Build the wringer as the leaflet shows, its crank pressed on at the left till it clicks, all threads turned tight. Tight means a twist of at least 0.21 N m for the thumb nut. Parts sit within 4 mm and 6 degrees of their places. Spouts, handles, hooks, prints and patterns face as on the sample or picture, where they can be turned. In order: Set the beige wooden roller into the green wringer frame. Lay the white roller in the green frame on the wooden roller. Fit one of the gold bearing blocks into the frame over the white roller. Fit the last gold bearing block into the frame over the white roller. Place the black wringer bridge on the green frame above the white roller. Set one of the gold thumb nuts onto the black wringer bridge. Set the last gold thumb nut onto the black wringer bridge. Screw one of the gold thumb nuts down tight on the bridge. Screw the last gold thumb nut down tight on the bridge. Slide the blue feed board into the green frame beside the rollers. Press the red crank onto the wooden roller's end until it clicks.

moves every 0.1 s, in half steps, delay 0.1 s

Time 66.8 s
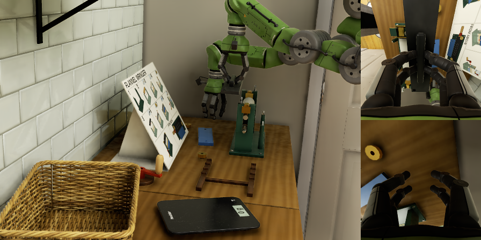C516 R538627727500600500554500584042t518471646i518528647m482529646r482471646e604555687 L546578657500600500402500519009t519512646i518487646m482487646r482512646e595541603

Le504460494
hold
Le502460496
Le502460496
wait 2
L517496507
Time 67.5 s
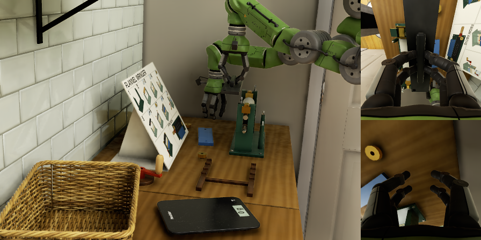C516 R538627727500600500554500584042t518471646i518528647m482529646r482471646e604555687 L546578657500600500402500519009t519512646i518487646m482487646r482512646e595541602

L529498518e511494511
Re496496502 L538498524e515490511
L538500524
L536502524498502502500
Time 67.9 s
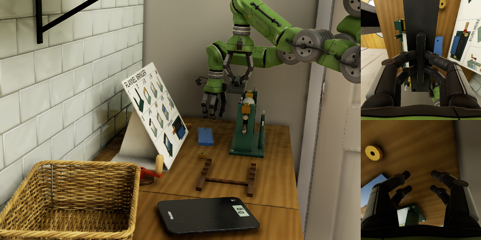C516 R538627727500600500554500584042t518471646i518528647m482529646r482471646e604555687 L551578661499600500402499519009t519512646i518487646m482487646r482512646e597541603

L534502524
L532500522
L529500518
L525502514
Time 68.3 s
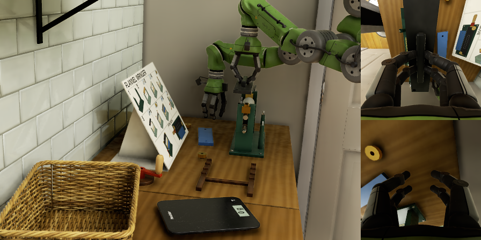C516 R538627727500600500554500584042t518471646i518528647m482529646r482471646e604555687 L558579666499600499402499520009t519512646i518487646m482487646r482512646e601541606

L523502512
L518502507
L512502505
L508504501
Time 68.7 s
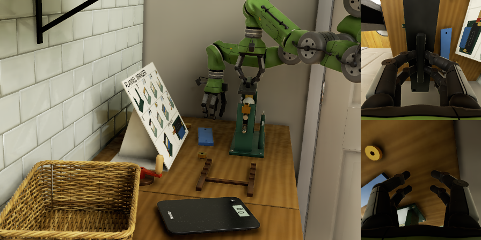C516 R538627727500600500554500584042t518471646i518528647m482529646r482471646e604555687 L562580669499600499402499520009t519512646i518487646m482487646r482512646e602543608

L504504500
L504508498
L502512496
L502516496
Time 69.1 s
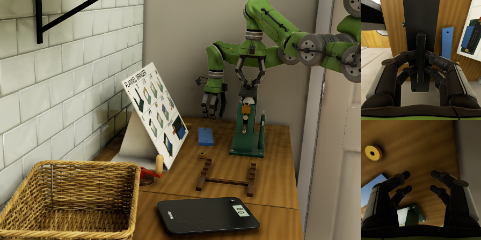C516 R538627727500600500554500584042t518471646i518528647m482529646r482471646e604555687 L562583670499600499402499520009t519512646i518487646m482487646r482512646e603544608

L502518496
L504518498
L504514498
L502506498
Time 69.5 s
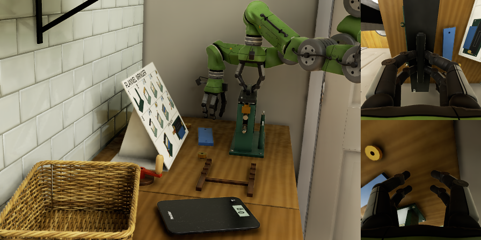C516 R538627727500600500554500584042t518471646i518528647m482529646r482471646e604555687 L562587670499600499402499520009t519512646i518487646m482487646r482512646e603548607

hold
L502496496
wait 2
L502500498t500479489i500528485m500528485r500472485
Lt500493497i500510496m500510496r500490496
Lt500501500i500499500m500499500r500501500
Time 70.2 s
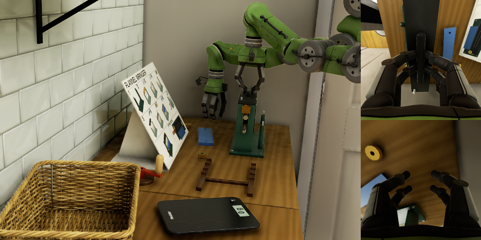C516 R538627727500600500554500584042t518471646i518528647m482529646r482471646e604555687 L562588670499600499402499520010t519512646i518486646m482487646r482512646e603549607

L504502496t500501500m500499500r500501500
Lt500502500i500499500m500499500r500501500
R500498496 L502498498t500502500i500498500m500498500r500501500
R489496487e496500502 L502482498t500506500i500495500m500495500r500505500e500478500
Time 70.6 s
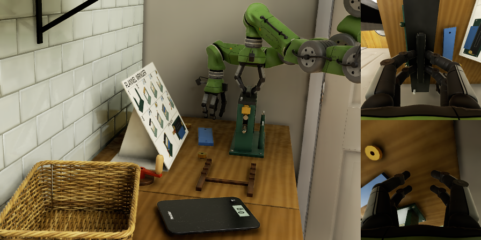C516 R538627727500600500554500584042t518471646i518528647m482529646r482471646e604555687 L562589670499600499402499520015t519515647i518484646m482484646r482515647e603549607

R472494476e490502499 L500466496t500511500i500489500m500489500r500513500e498462500
R448490465e482502497 L489458491t500512500i500489500m500489500r500513500e494456500
R427490457 L475462486500498500500r500509500e486464501
R420492447e427452495 L452474477500496500500
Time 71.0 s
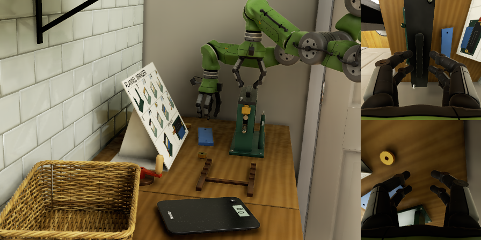C516 R530627722500600500554500584042t518471646i518528647m482529646r482471646e600555686 L561582669499600499402499520036t519526647i518474646m482474646r482526647e602543607

R428494443e437454488 L430496467500496500500m500498500e480484499
R455500453 L413524454500496500500
R482506467 L408550442500494500500
R495500482 L411560436502494502500
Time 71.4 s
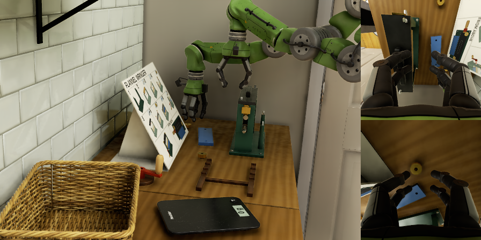C516 R517627713501600500554500584042t518471646i518528647m482529646r482471646e588549684 L545584662499600499401499517041t519528647i518472646m482472646r482528647e596540606

R499500490 L421572431502492502500
L433584428502492500500
L443590426502492500500
L455598423500494502500
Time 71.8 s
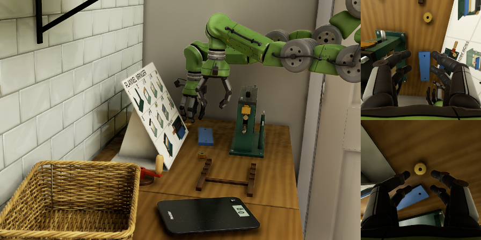C516 R516627711500600500554500584042t518471646i518528647m482529646r482471646e587549684 L528600648500600500401500512041t519529647i518472646m482472646r482529647e588548600

L467598424500494502500
L484590435500494500500
L496576448
L504556466
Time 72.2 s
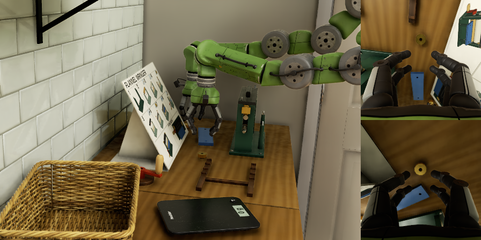C516 R516627711500600500554500584042t518471646i518528647m482529646r482471646e587549684 L522620634501600500400501507041t519529647i518472646m482472646r482529647e587558592

L505534482500498502500
L504516494
L502508498
hold
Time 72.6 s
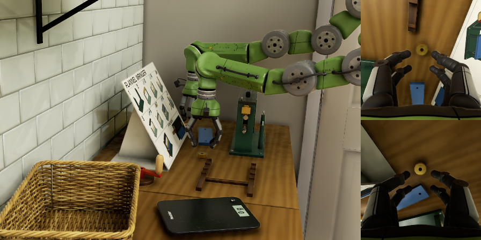C516 R516627711500600500554500584042t518471646i518528647m482529646r482471646e587549684 L522627631500600500400500506041t519529647i518472646m482472646r482529647e588562590

hold
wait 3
R504496498
hold
hold
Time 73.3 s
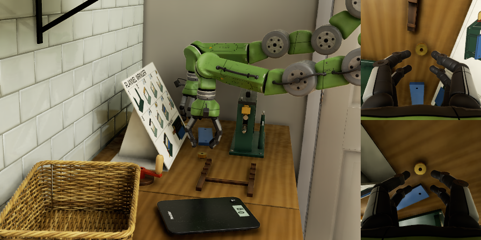C516 R516627711500600500554500584042t518471646i518528647m482529646r482471646e587549684 L522627631500600500400500506041t519529647i518472646m482472646r482529647e588563590

hold
R504508496 L502508498
R502518496500502500500 L502518498500502500500
R502524496 L502526498
R502526498502502500500 L502528498
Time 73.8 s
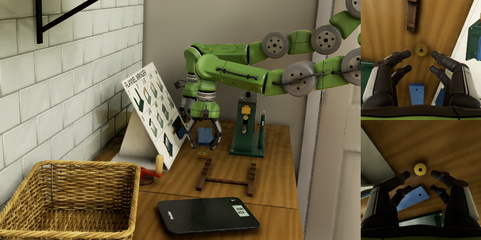C516 R516629711500600500555500584042t518471646i518528647m482529646r482471646e587549684 L522629631500600500400500507041t519529647i518472646m482472646r482529647e588563590

R502524498 L502526498
R502518498 L502518498
R504508498 L502508498
hold
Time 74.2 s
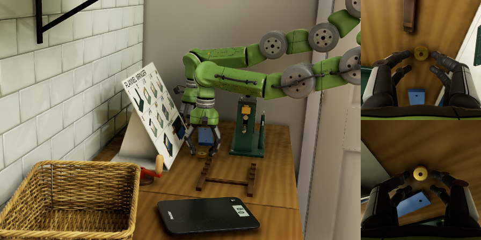C516 R516634711500600500555500583042t518471646i518528647m482529646r482471646e585550684 L522634631500600500400500507041t519529647i518472646m482472646r482529647e587564590

hold
hold
hold
Rt500503500i500497500m500498500r500503500 L502500498t500497500i500502500m500502500r500497500
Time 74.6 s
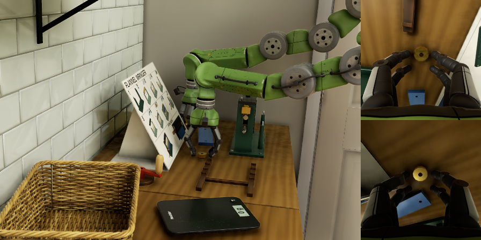C516 R516635711500600500555500583042t518471646i518528647m482529646r482471646e585550684 L522635631500600500400500507041t519529647i518472646m482472646r482529647e588565590

R502500498t500508500i500491500m500492500r500508500 Lt500492500i500508500m500508500r500491500
Rt500512500i500488500m500488500r500512500 L502500498t500488500i500512500m500512500r500488500
Rt500508500i500493500m500492500r500508500 Lt500495500i500505500m500505500r500495500
Rt500503499i500495498m500496499r500505499 Lt500496498i500506498m500506498r500493497
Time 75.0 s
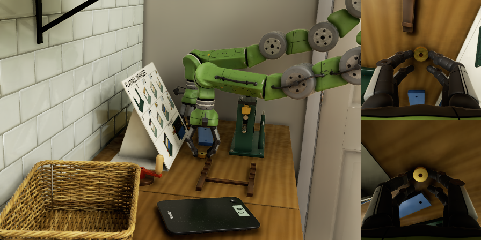C516 R516635711500600500555500583027t518479647i518521647m482521647r482480647e585550684 L522635631500600500400500507025t519520647i518479647m482480647r482520647e587565590

Rt500507497i500487495m500491496r500509496 Lt500492496i500513495m500511495r500488495
Rt500512494i500480491m500485493r500515493 Lt500486495i500519493m500517493r500482493
R504494498i500481492 L502496498r500486495
R506484496t500515494i500479492m500490496r500510496 L502484498500494500500t500486495i500519493m500509497r500491497
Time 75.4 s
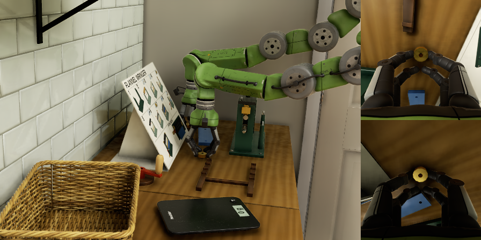C516 R516635711500600500555500583025t518479646i518520646m482509642r482492642e585550684 L522635631500600500400500507022t519519646i518480646m482492641r482506642e587565590

R507470491t500515495i500480493m500495499r500505499 L500468496500484500500i500520493
R513452483 L493450488500460500500
R520436473 L487440479502436500500
R530416464e536508475 L478438471500416500500
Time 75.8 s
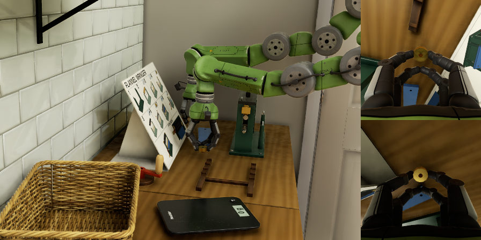C516 R517628709500600500555500583024t518480646i518520646m482507642r482494642e588551683 L520628630500600500401500487022t519519646i518480646m482493642r482505642e587563590

R535398456e538498473 L474440466500404500500e474488496
R537386453e532480476 L470442466500398500500e482498497
R537384451e513482487 L472448466500396500500e472486494
R533384452 L472450468500396500500
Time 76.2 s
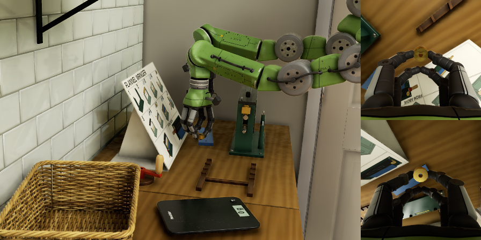C516 R524607700499600501555500583024t518480646i518520646m482507642r482494642e597551677 L515616623500600500432500426022t519519646i518480646m482493642r482505642e584562588

R529386452 L474452468500396500500
R523398454 L476454468500396498500
R515414461 L476452468500398500500
R508438471e501440490 L476452468500398500500e484492497
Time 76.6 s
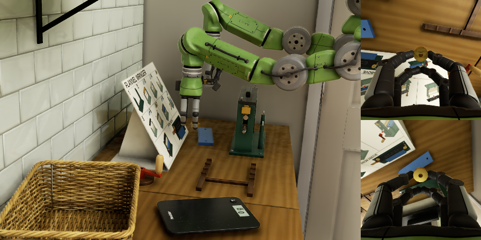C516 R529585691499600501555500583024t518480646i518520646m482507642r482494642e602544672 L509606617500600500502500400022t519519646i518480646m482493642r482506642e579558586

R505460482 L478452469500398500500
R503480490 L476448468500396500500
L478448467500396500500
L480444467500398500500
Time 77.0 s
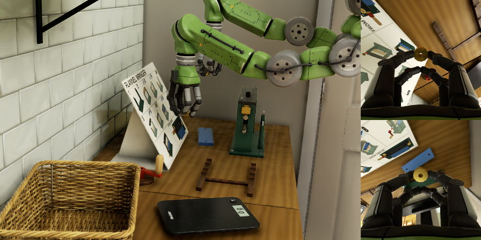C516 R529578688500600501555499583024t518480646i518520646m482507642r482494642e602536671 L503596611500600500570500428022t519519646i518480646m482493642r482506642e574555585

L480440467500400500500
L482440467500412500500
L486446471500426500500
L491456479500448500500
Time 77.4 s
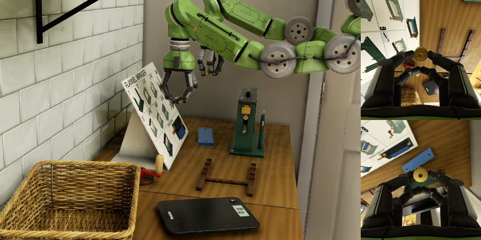C516 R529578688500600500555499583024t518480646i518520646m482507642r482494642e602536671 L498584604500600500599500488022t519519646i518480646m482493642r482506642e568549583

L495470484500466500500
L499482492500484500500
hold
hold
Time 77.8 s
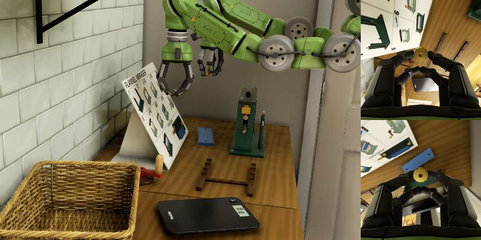C516 R529578688500600500555499583024t518480646i518520646m482507642r482494642e602536671 L497579602500600500599500510022t519519646i518480646m482493642r482506642e566545581

hold
L504498498
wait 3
B498498500
B491493500
B481484500
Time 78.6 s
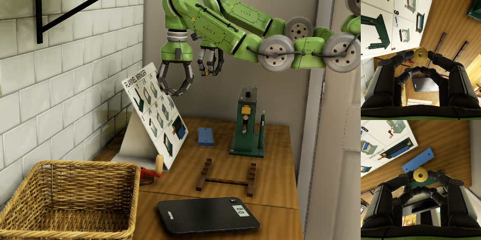C516 R529578688500600500555499583024t518480646i518520646m482507642r482494642e602536671 L497579602500600500600500509022t519519646i518480646m482493642r482506642e566544582

B471476501
B462469501
B455464500
R510498505 B451460500
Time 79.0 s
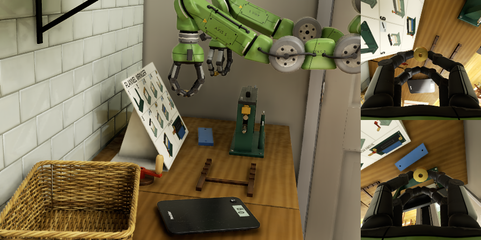C516 R541578694501600501555499583024t518480646i518520646m482507642r482494642e615536677 L508580607500600501600499510022t519519646i518480646m482493642r482506642e579544588

B450458501
B450459501
B453461501
B457465501
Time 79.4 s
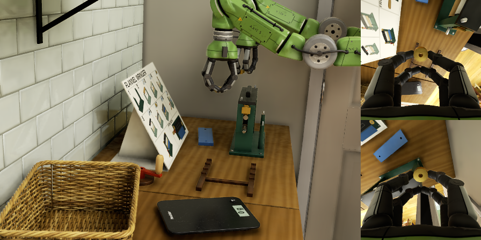C516 R566578707500600500555500584024t518480646i518520646m482507642r482494642e638536690 L534579621500600500600500510022t519519646i518480646m482493642r482506642e603544601

B463470501
B471477500
B481484500
B491492500
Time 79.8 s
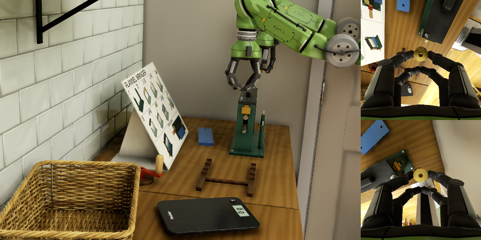C516 R584578717500600500555500584024t518480646i518520646m482507642r482494642e656536700 L552579631500600500599500510022t519519646i518480646m482493642r482506642e621545610

hold
hold
hold
hold
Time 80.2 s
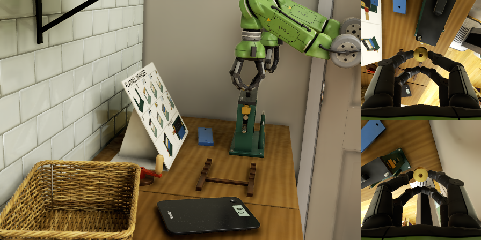C516 R586579718500600500555499584024t518480646i518520646m482507642r482494642e658536701 L554579631500600500599500510022t519519646i518480646m482493642r482506642e623545612

hold
hold
hold
hold
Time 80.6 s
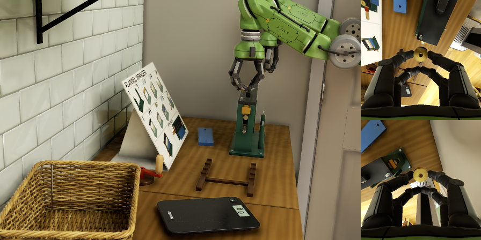C516 R586578718500600500555500584024t518480646i518520646m482507642r482494642e659536701 L554579631500600500600500510022t519519646i518480646m482493642r482506642e624545612

hold
hold
R501498488500490500500
R503498478500478500500
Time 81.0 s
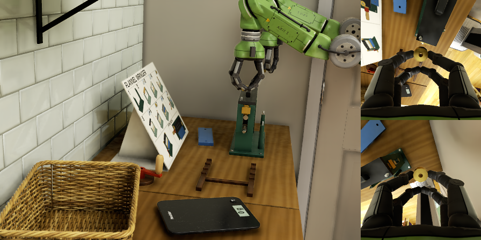C516 R586578718500600500555499584024t518480646i518520646m482507642r482494642e659536701 L554579632500600500599500510022t519519646i518480646m482493642r482506642e624544612

R502500468500464500500
R499502462500450500500
R497504454500438500500
R495504450500430500500
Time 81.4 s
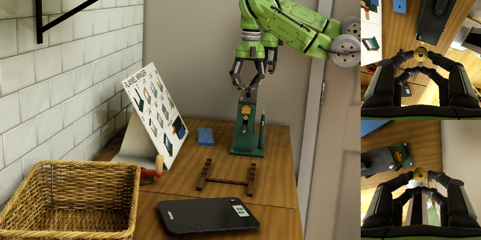C516 R585579712501600500533499594024t518480646i518520646m482507642r482494642e659535699 L554579631500600500599500510022t519519646i518480646m482493642r482506642e624545612

R495504452498436500500
R495502460498446502500e493504486
R498502470500464502500e491508491
R501500480500478500500e491504493
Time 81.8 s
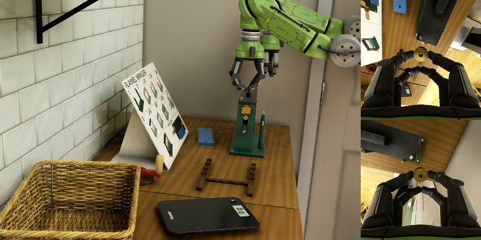C516 R583580703500600500488500599024t518480646i518520646m482507642r482494642e659534695 L554579631500600500599500510022t519519646i518480646m482493642r482506642e624544612

R503498490500488500500e494500496
R504498494
hold
hold
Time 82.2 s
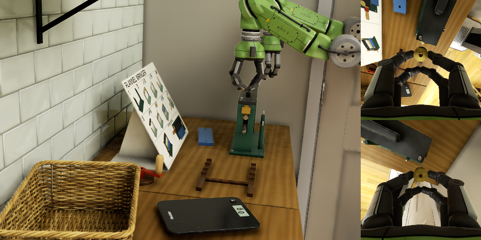C516 R583580700500600500477500597024t518480646i518520646m482507642r482494642e659535694 L554579631500600500599500510022t519519646i518480646m482493642r482506642e624545612

hold
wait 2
R494502498 L503500510
R484504495 L501504518
R480506493498498500500 L499508522
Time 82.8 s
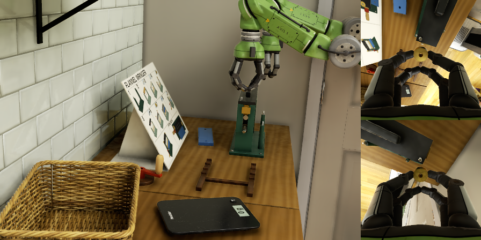C516 R582581699500600500477500597024t518480646i518520646m482507642r482494642e658535694 L554580633500600500599500510022t519519646i518480646m482493642r482506642e623545612

R482508495 L499510520
R486510495 L501512518
R490510495 L503512514
R496512498 L505514508
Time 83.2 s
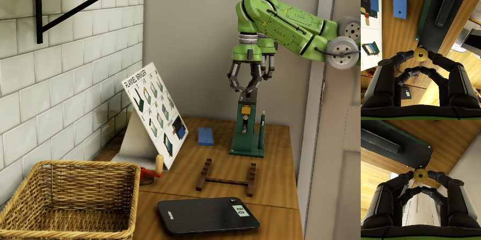C516 R578583698501600499476501597024t518480646i518520646m482507642r482494642e654535694 L553582637500600500600500510022t519519646i518480646m482493642r482506642e622546614

R500514498 L504514504
R502512498 L504512500
R502510500500500502500 L504512500t500487496i500521492
R502510500 L502510498
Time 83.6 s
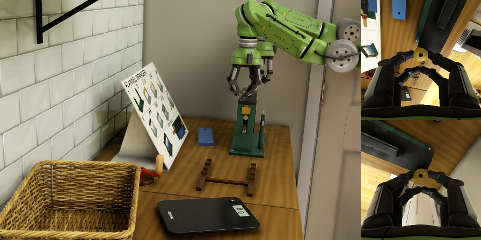C516 R577586698500600499476501597024t518480646i518520646m482507642r482494642e653537693 L553586638500600500600500510022t519519646i518480646m482493642r482506642e623549615

R504510500 L504508498
L504504500
hold
R502500500
